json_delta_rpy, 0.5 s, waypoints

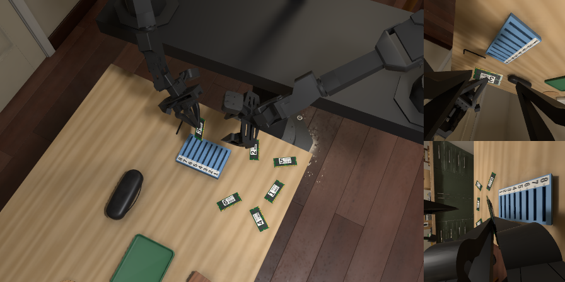R 405 -124 127, 33 70 -63, 21 -71 -67, 3. L 399 -39 159, 18 -65 -73, 96 28 -1, 66. Camera 852 153 1162, -37 -19 -91, -40 92 -3

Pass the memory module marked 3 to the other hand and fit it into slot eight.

{"right": {"position": {"x": 15.1, "y": -13.2, "z": -14.9}, "rotation": {"roll": -14.3, "pitch": -4.6, "yaw": -7.2}, "grip": 0.00}, "left": {"position": {"x": -0.6, "y": 51.4, "z": 9.6}, "rotation": {"roll": -0.8, "pitch": 0.3, "yaw": 0.2}}}
